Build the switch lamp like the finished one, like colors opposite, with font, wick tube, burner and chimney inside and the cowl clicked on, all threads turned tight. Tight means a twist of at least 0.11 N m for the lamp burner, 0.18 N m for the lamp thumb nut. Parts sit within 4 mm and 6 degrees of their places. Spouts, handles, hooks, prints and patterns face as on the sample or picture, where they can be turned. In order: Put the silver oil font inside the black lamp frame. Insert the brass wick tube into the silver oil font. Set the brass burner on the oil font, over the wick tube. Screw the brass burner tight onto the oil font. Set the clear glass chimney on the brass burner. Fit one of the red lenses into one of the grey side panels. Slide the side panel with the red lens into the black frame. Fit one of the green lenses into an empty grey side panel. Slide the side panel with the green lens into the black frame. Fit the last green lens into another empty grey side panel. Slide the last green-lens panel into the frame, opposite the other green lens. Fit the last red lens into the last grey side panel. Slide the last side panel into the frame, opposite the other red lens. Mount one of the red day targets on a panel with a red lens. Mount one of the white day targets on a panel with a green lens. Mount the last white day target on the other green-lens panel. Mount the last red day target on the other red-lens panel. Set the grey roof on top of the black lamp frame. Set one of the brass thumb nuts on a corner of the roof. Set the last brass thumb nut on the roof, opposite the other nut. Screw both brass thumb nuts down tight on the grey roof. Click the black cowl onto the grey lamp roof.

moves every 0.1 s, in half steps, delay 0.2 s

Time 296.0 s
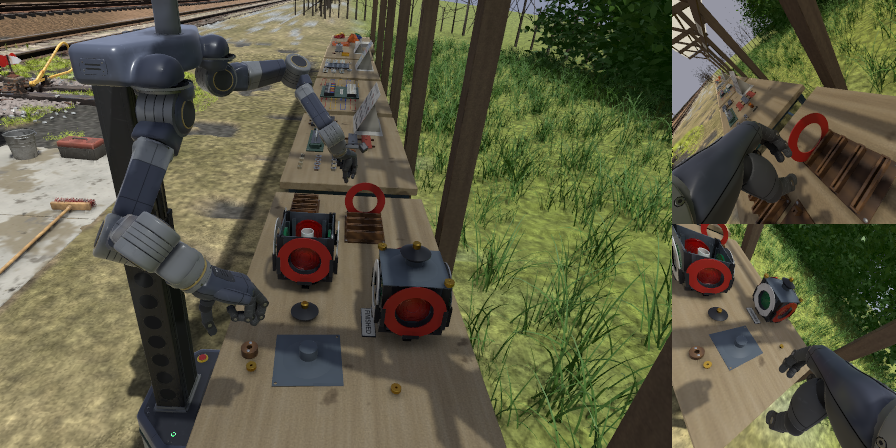C529 R461637398500600500588500548058t515510624i524583625m506583625r490540566l479539559e399619436 L523656620505600509463510408023t515472624i524434625m507434625r490460566l478461559e469569644

L558506581500464500500e519524474
L549518569500470500500e519530470
L537530551500478500500e523536464
L521536530500488500500
L506540512
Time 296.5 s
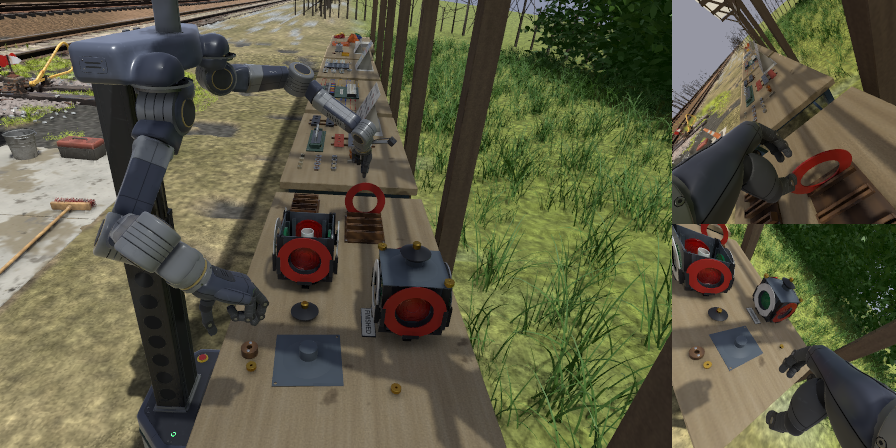C529 R462637398500600500588500548058t515510624i524583625m506583625r490540566l479539559e399619437 L539660640500600508494508401023t515472624i524434625m507434625r490460566l478461559e472575639

L498526504
L496508502502500498500
hold
hold
hold
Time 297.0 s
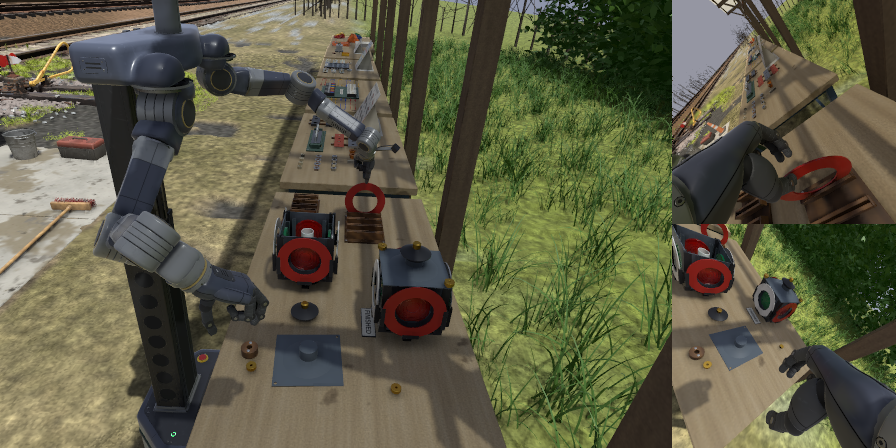C529 R461637398500600500588500548058t515510624i524583625m506583625r490540566l479539559e399619436 L541666643500600509498509400023t515472624i524434625m507434625r490460566l478461559e474581635

hold
L498500500
L498500500
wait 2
L498510500t500496500i500505500m500505500
L498522500
L498528500t500496500i500505500m500505500
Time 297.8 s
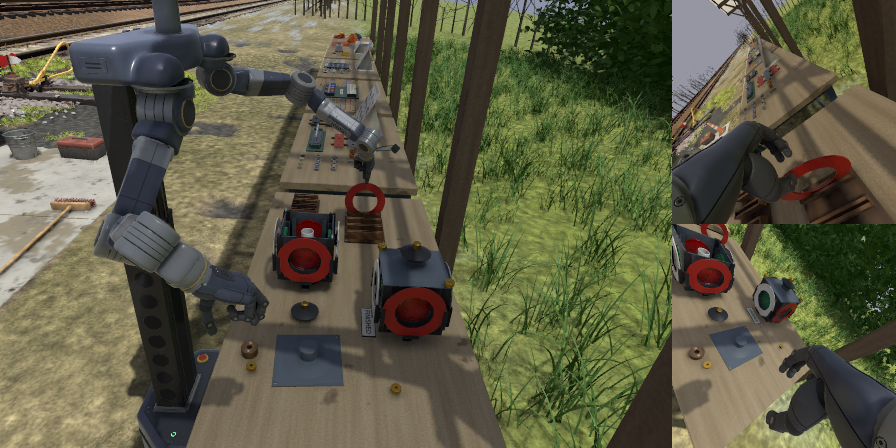C529 R461637398500600500588500548058t515510624i524583625m506583625r490540566l479539559e399619436 L541667642500600509498509400023t515472624i524434625m507434625r490460566l478461559e474581635

L498526500t500496500i500505500m500505500
L498520500t500496500i500505500m500505500
L498510500t500496500i500505500m500505500
L496504502t500496500i500506500m500505500
Lt500496500i500506500m500505500
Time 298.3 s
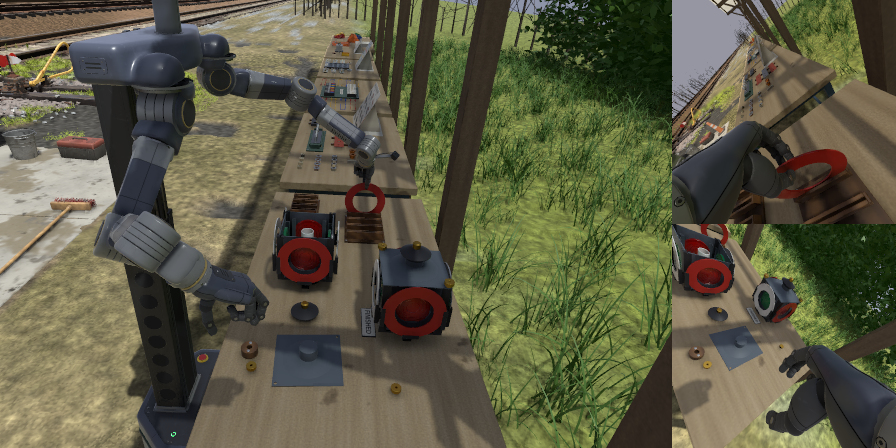C529 R462637398500600500588500548058t515510624i524583625m506583625r490540566l479539559e399619436 L541673642500600509498509400008t515466624i524443626m507442625r490460566l478461559e475586632

Lt500496500i500505500m500505500
Lt500499500i500502500m500502500
Lt503477490i497511494m499510494r500500499l501500499
L498500500t506457474i494522488m498519487r500500497l501500497
Lt510447457i491529481m497526480
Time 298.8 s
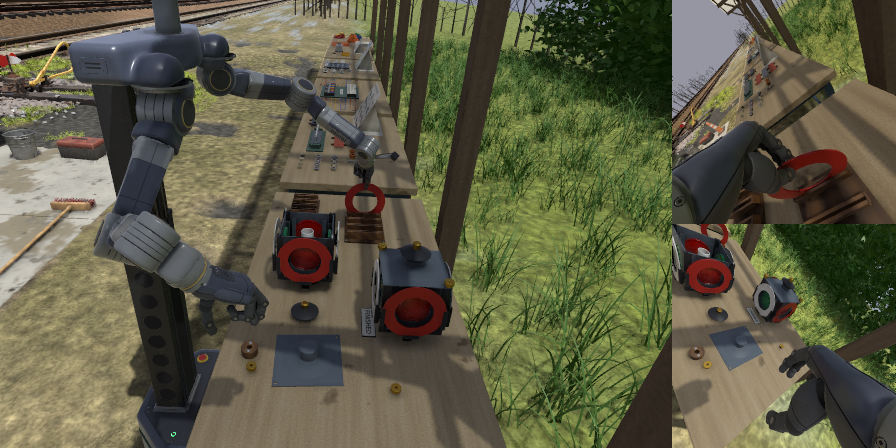C529 R461637398500600500588500548058t515510624i524583625m506583625r490540566l479539559e399619436 L541673642500600509498509400000t515463625i524448626m507447626r490460566l478461559e475586632

L498496502t510449459r500500497
L498488502i491530481m497527480r500500497l501500498
L498478502l501499498
L498472500r500500497l500499498
L498470500e502476506
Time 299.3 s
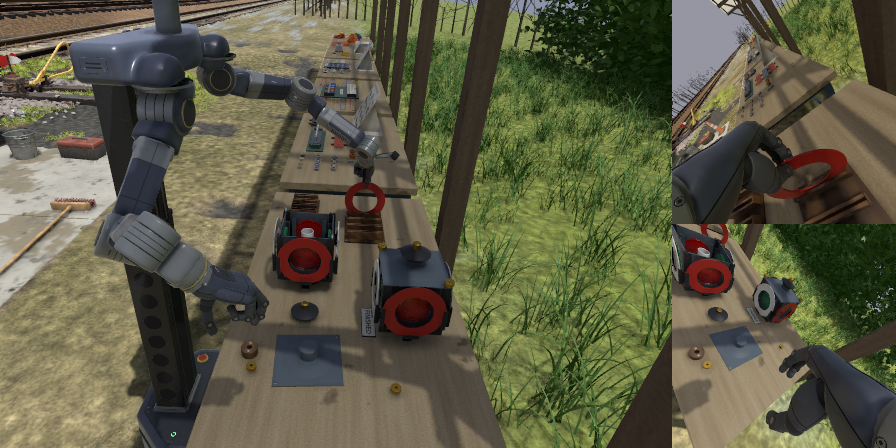C529 R462637398500600500588500548058t515510624i524583625m506583625r490540566l479539559e399619436 L541672642500600509498509400000t515459623i524449625m506448625r490460561l479460555e475586632

L498478500r500499497l500500498
hold
Lr500499498l500499498
L496498502498502500500
hold
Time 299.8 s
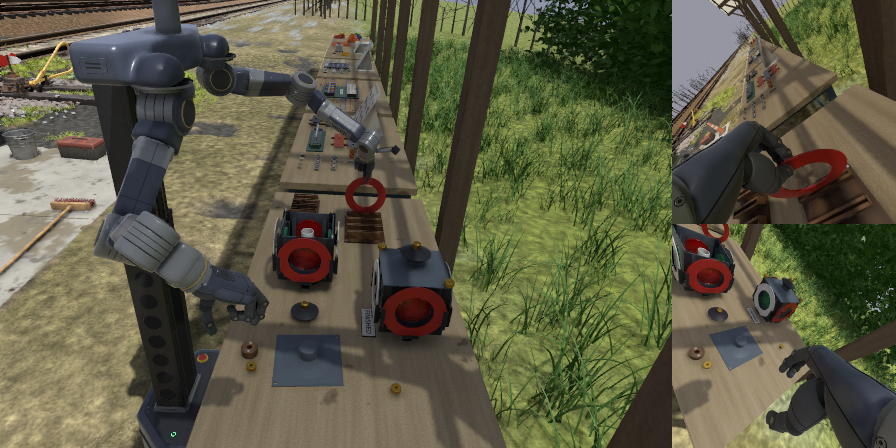C529 R461637398500600500588500548058t515510624i524583625m506583625r490540566l479539559e399619436 L541668642500600509498509400000t515459623i524449625m506448625r490459558l479460553e475582634

Lr500499499l500499499
L498498500
Le496520500
Lr499499499e490534504
Le486538506
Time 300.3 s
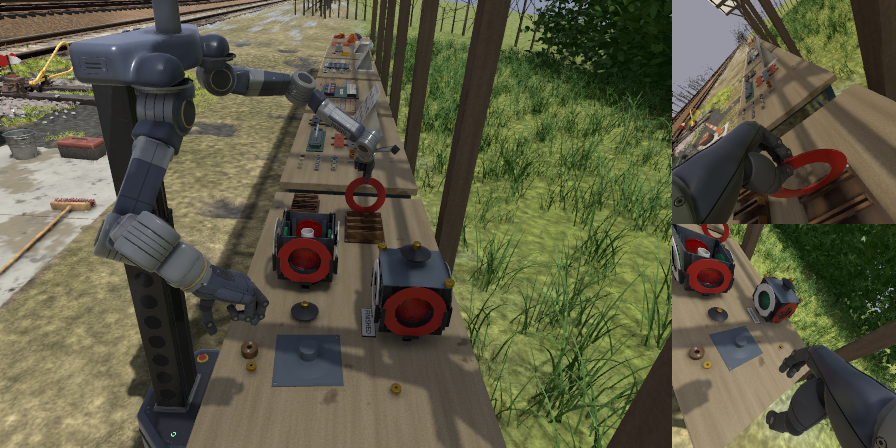C529 R461637398500600500588500548058t515510624i524583625m506583625r490540566l479539559e399619436 L541667642501600509497509400000t515459623i524449625m506448625r490458556l478458551e475581634

Le484542504
Le486542500
Le486540496
Le490534494
hold
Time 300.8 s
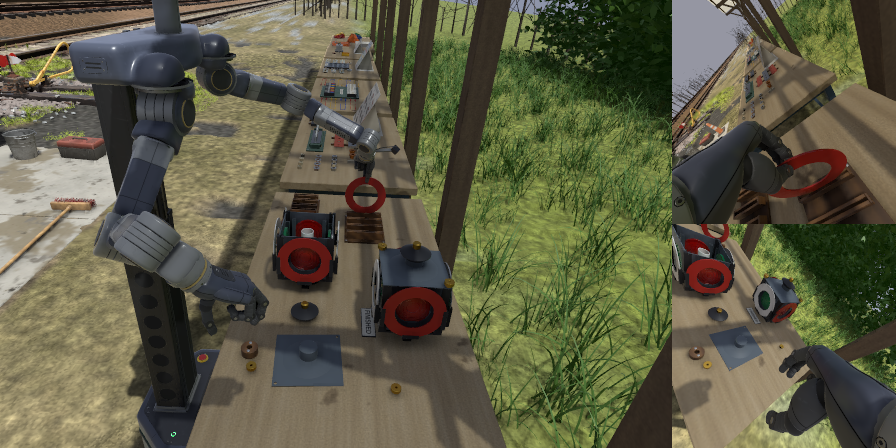C529 R461637398500600500588500548058t515510624i524583625m506583625r490540566l479539559e399619436 L541667642500600508497508400000t515459623i524449625m506448625r490457556l478458551e470591636

hold
hold
L498476500
L498456502
L498458502500506500500
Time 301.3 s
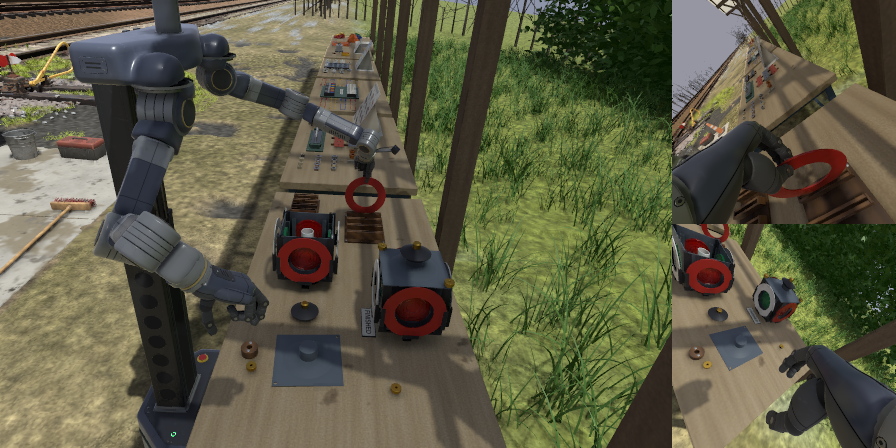C529 R462637398500600500588500548058t515510624i524583625m506583625r490540566l479539559e399619436 L541667642500600509497509400000t515459623i524449625m506448625r490457556l478458551e469596635

L496472502500512500500
L496484502500518500500
L496492502500522500500
L498496502500526500500
L498494500500528500500
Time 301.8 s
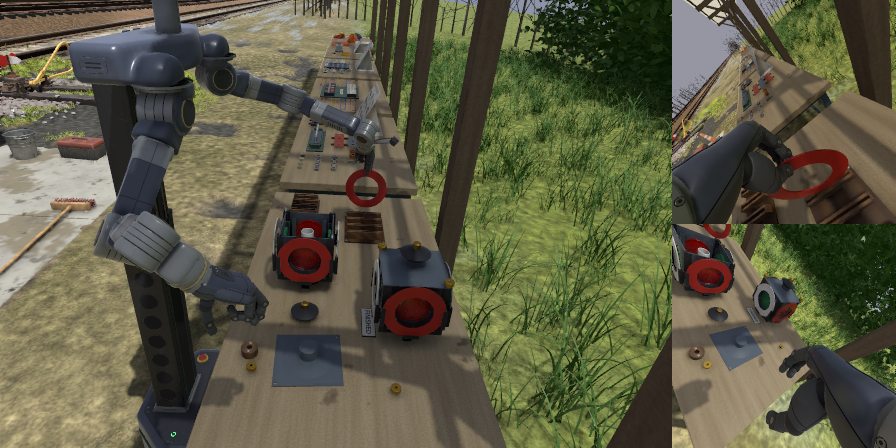C529 R461637398500600500588500548058t515510624i524583625m506583625r490540566l479539559e399619436 L541659642501600509486509401000t515459623i524449625m507448625r490457556l478458551e466592640

L496492500500532500500
L496492500498536498500e471488533
L496492500498538498500e469486533
L496492500500538500500e469488529
L496492500500538500500e469490527
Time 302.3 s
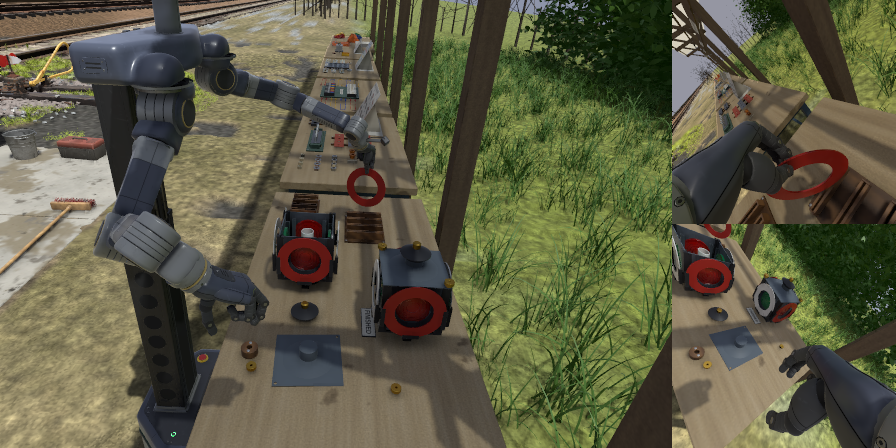C529 R462637398500600500588500548058t515510624i524583625m506583625r490540566l479539559e399619436 L541658642504600507458509410000t515459623i524449625m507448625r490457556l478458551e460591648

L496492500500538500500e467490527
L496492500500538498500e467488525
L496490498500538498500
L494490498500538500500
L494492498498538500500
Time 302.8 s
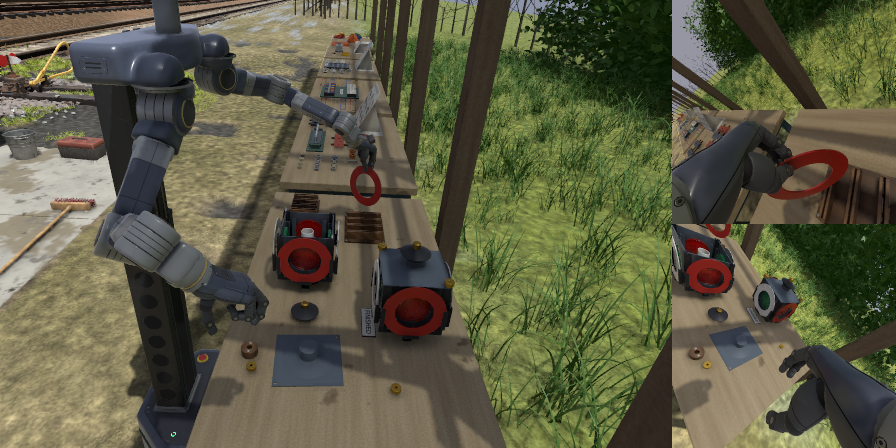C529 R462637398500600500588500548058t515510624i524583625m506583625r490540566l479539559e399619436 L541656641507600506428509431000t515459623i524449625m507448625r490457556l478458551e451588656

L494492496498538500500e474482519
L494492496500538498500e478478518
L492490494500538498500
L488490490500538500500
L482490482500538500500
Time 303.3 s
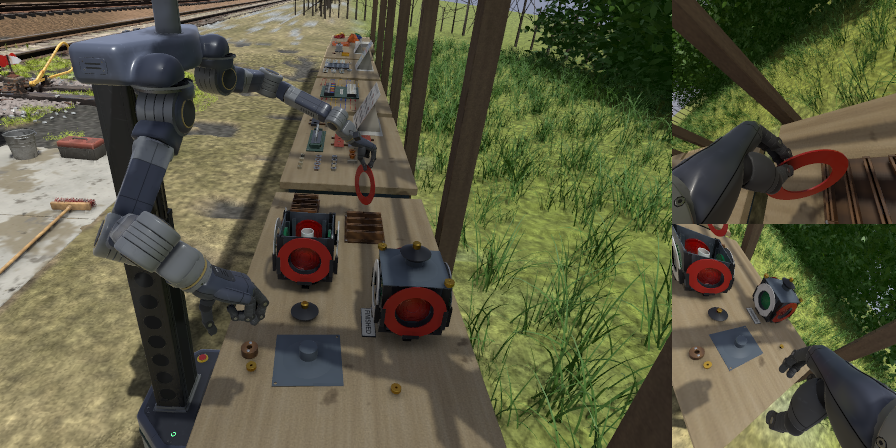C529 R461637398500600500588500548058t515510624i524583625m506583625r490540566l479539559e399619436 L540654640509600503408509461000t515459623i524449625m507448625r490457556l478458551e443583661

L477490472498538500500
L469490459498538500500t510450461i490531481e488464510
L463490451500538498500
L461490449500538498500
L461490447500538500500
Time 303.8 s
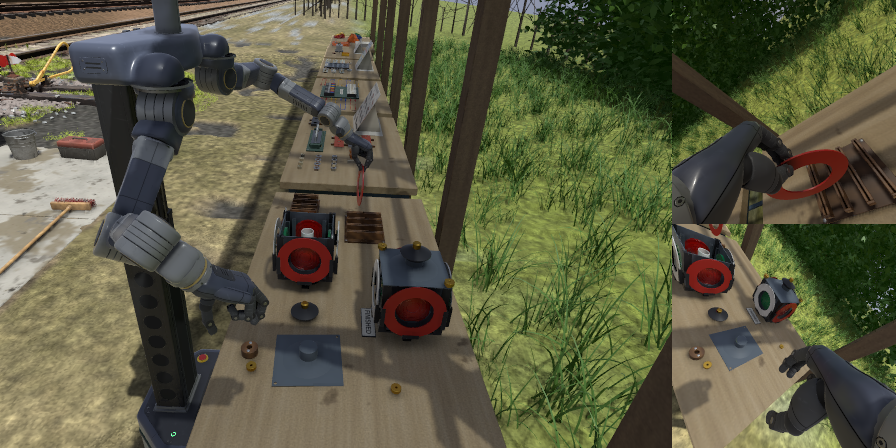C529 R461637398500600500588500548058t515510624i524583625m506583625r490540566l479539559e399619436 L534652632510600500401509496000t515459623i524449625m506448625r490457556l478458551e438576665

L461488447500538500500
L461488447498540500500
L461490449498540500500
L461490447500538500500
L459490445500538500500
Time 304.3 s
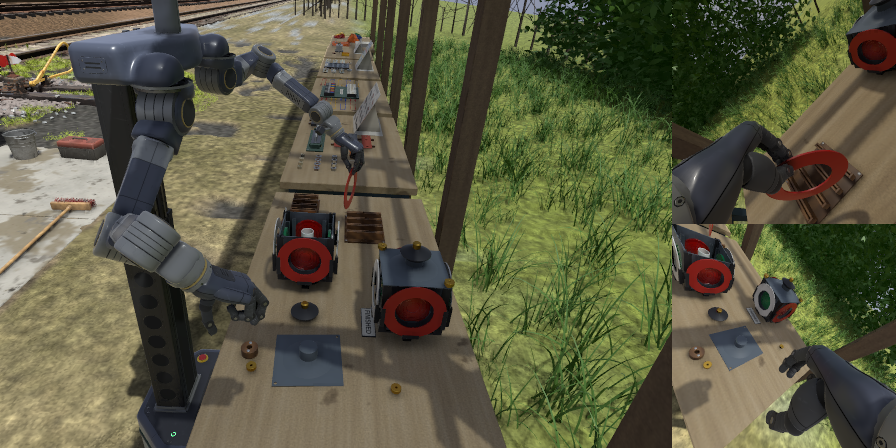C529 R461637398500600500588500548058t515510624i524583625m506583625r490540566l479539559e399619436 L524649617510599496406510532000t515459623i524449626m506448625r490457556l478458551e436566666

L459490445500538500500
L461488447500540500500
L461488447500540500500
L461490449500538500500e494534502
L461490447500538500500e502530498
